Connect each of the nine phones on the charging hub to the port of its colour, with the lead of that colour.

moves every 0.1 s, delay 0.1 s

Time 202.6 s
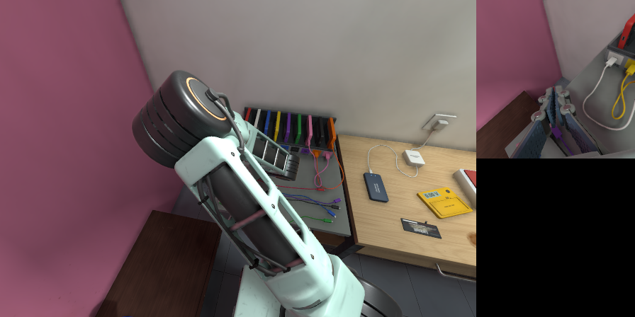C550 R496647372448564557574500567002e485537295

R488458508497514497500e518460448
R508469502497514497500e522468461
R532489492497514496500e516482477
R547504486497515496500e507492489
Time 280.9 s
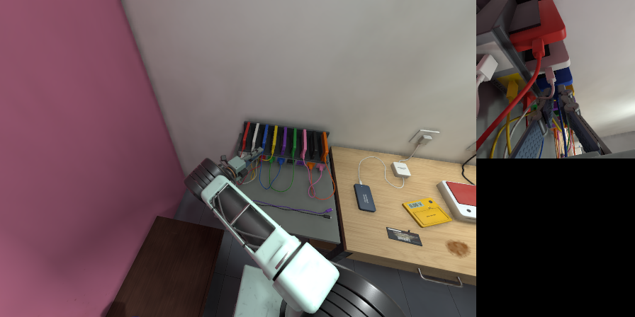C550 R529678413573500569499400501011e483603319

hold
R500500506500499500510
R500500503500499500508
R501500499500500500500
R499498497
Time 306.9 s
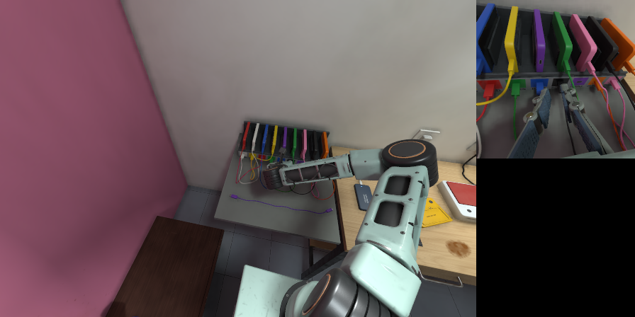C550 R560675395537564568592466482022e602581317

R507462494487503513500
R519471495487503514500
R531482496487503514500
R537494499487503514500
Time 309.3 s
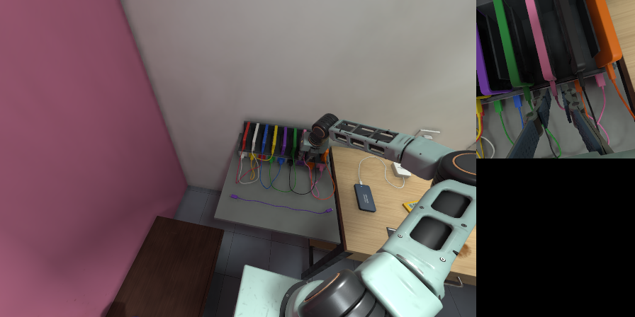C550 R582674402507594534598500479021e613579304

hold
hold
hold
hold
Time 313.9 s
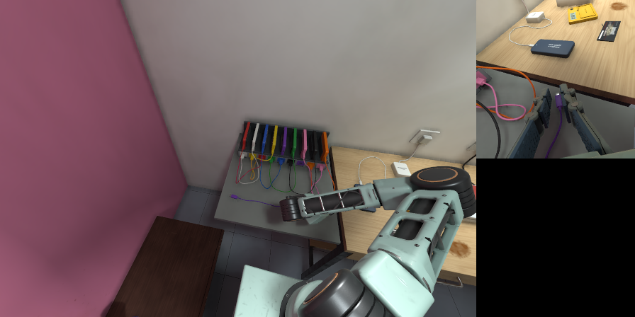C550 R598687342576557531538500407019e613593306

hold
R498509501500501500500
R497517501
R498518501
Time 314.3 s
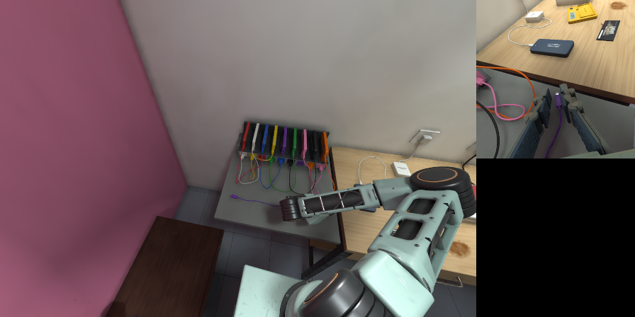C550 R598688343576557531537500407019e613595306

R499514500
R500508500
hold
hold
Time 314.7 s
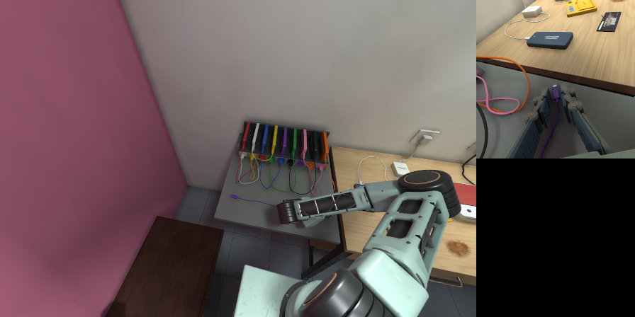C550 R598694343576557531537500407019e611599308

R500502500499500501490
R500502500499500500490
R500502500500500500490
R500502499500500501487
hold
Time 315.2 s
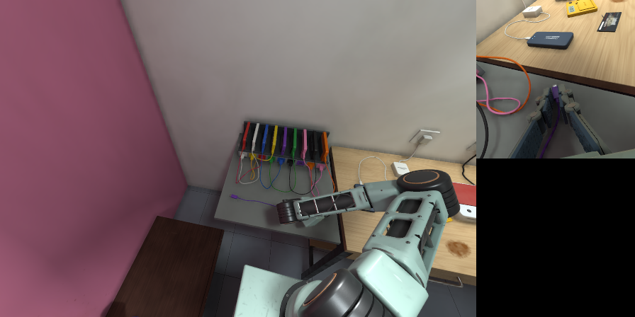C550 R598694343576557531537500407012e611599308

hold
R500502499499500500500
R500501499
R498495500499500500500
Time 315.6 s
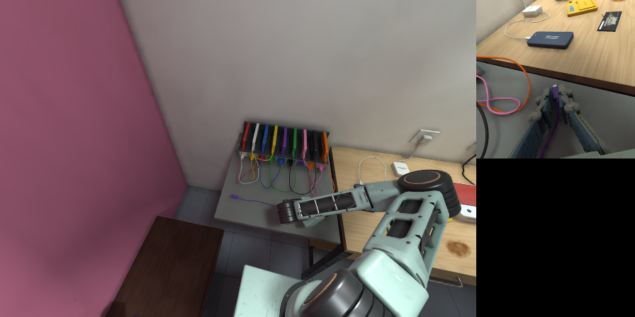C550 R598694343576557531537500407011e611599308

R494484501498499499500
R492475503496497495500e487476517
R490471504493495491500
R489470506491493489500e462463534
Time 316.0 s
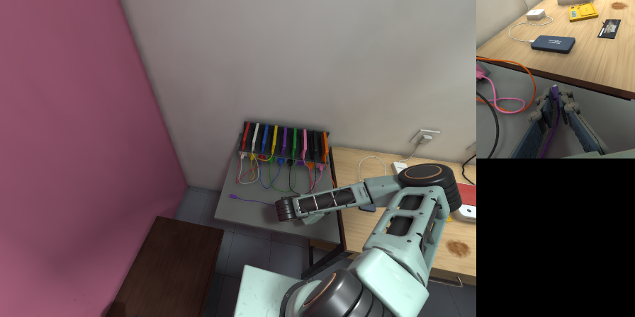C550 R595688343577556531539496408011e608594311

R488471506490493488500e453457537
R486471509489493487500e448460533
R485474512489493487500e448468527
R483477517490493487500e446473523
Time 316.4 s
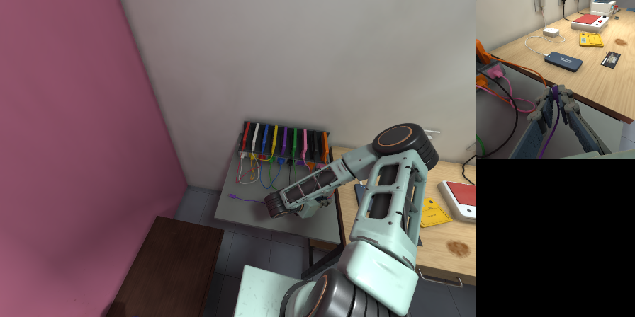C550 R590675346583546532547475415011e590577325

R482481520490493487500e445477519
R481485521489493488500e445481515
R481488523489493488500e447485511
R481490525490493488500e447490508
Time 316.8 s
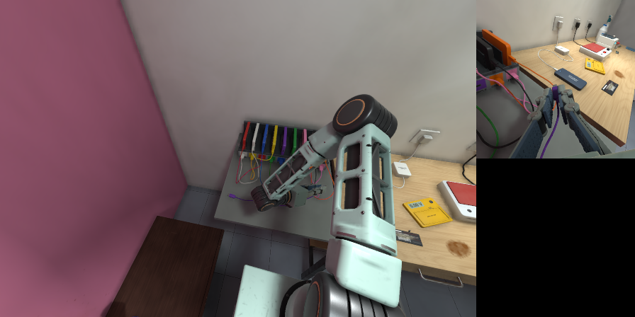C550 R582667354587535535549453427011e566567334

R480491525490492488500e450493505
R480491525490492488500e462498503
R481492525490492488500e471504503
R482494525490492488500e466503501
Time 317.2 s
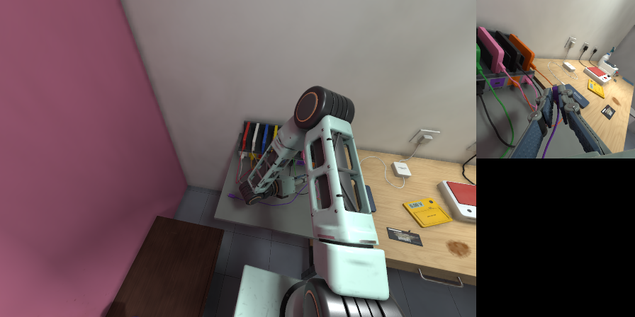C550 R574662366588524541546433441011e545564337

R480495525490492488500e465504500
R479496525490492488500
R481498525489492488500
R481499526489492488500
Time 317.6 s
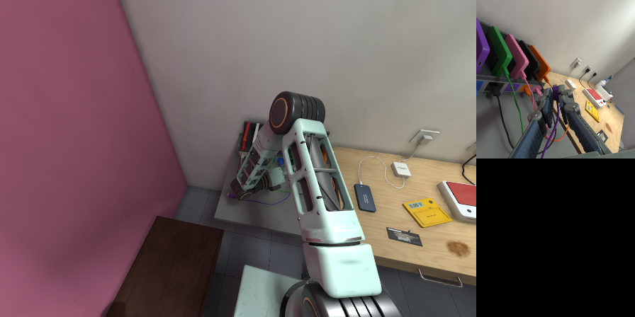C550 R566660377586514548537417458011e532566337

R480501525490491488500
R480503525490491488500
R481506525490492488500
R483512524490492488500
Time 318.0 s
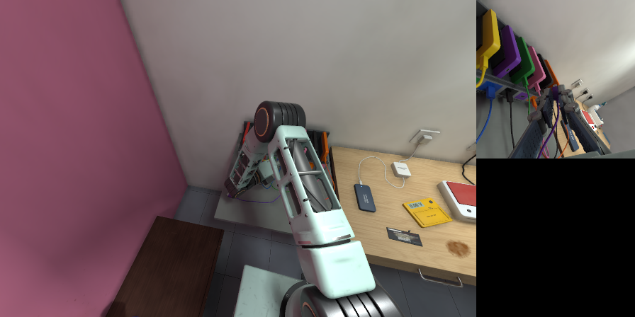C550 R557660388582507557524406476011e524572337

R488520520490492487500
R493525515490492488500
R498529509491493490500e497529502
R501527507493494493500e501525502
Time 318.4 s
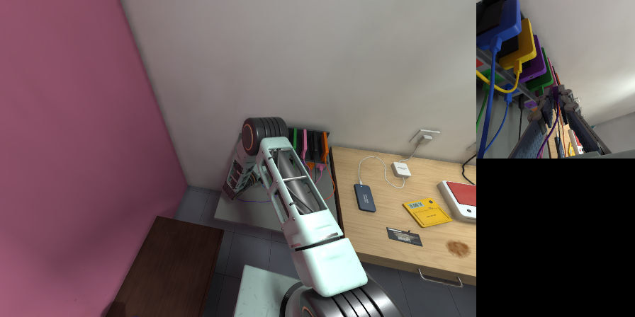C550 R551670398575501566505400495011e517586338

R503521508e500520501
R502513508499499499500
R501506504
hold
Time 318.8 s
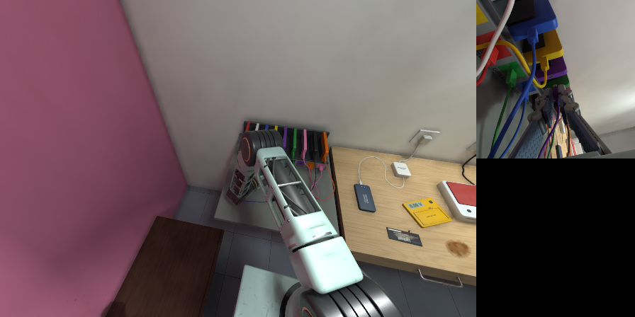C550 R552678401573499569500400499011e517593338

R500500499
hold
hold
hold
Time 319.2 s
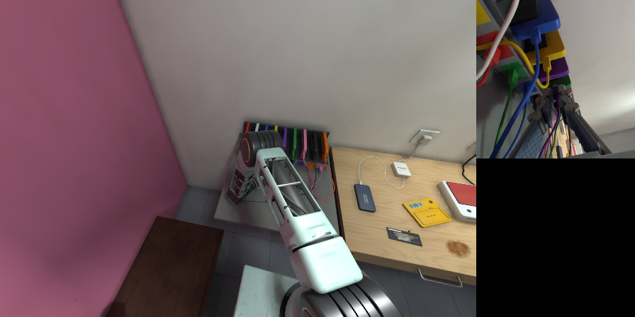C550 R552678401572500569500400500011e517593338

hold
hold
hold
hold
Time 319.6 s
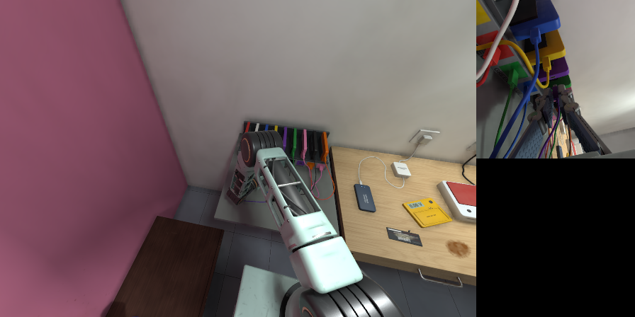C550 R552678401573500569500400500011e517593338

hold
R501500506499499500500
R502500511498498500500
R503499511
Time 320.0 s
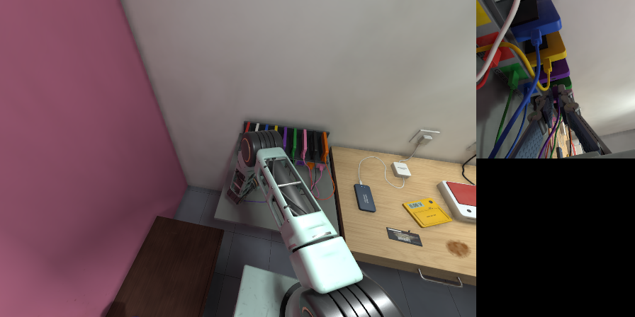C550 R553678403572501570500400501011e517592338

R502500509
R501500506
R500500504
R500500503
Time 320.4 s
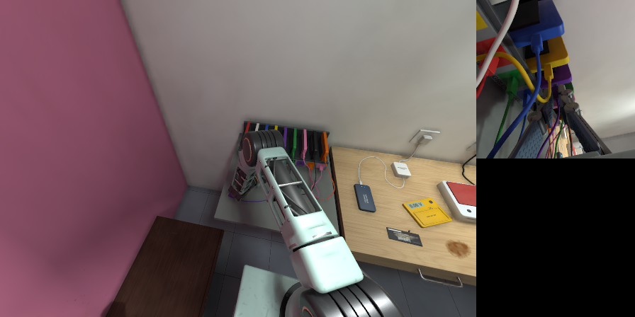C550 R553678406571501570500400501011e518592338

R501500504
R501500506
R501500507
R501500507500499500500
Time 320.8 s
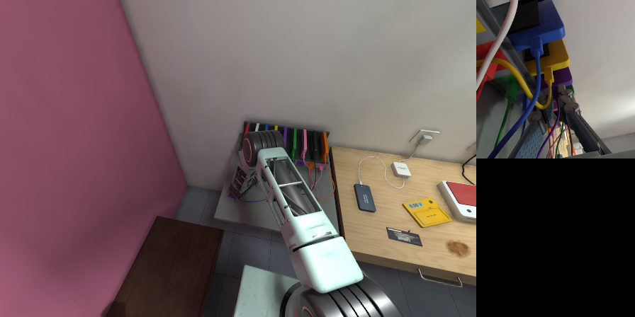C550 R554678408572501570500400501011e518593338

R500500509500498501500
hold
hold
R501500509500497500500
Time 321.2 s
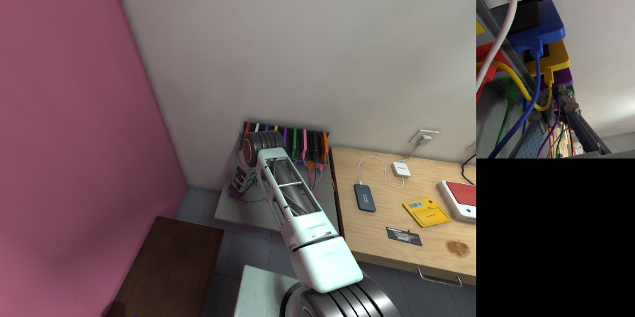C550 R553678408572501569501400501011e518593339

hold
hold
R501500506500499500512
R500500504
